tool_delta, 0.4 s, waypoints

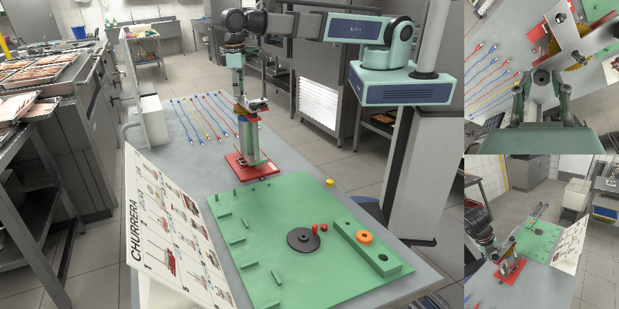R -5 298 991, 0 100 0, -23 0 -97, 39. Base. Camera 568, -5 49 87, 100 9 0

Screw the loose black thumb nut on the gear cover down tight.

R500500500500500497461
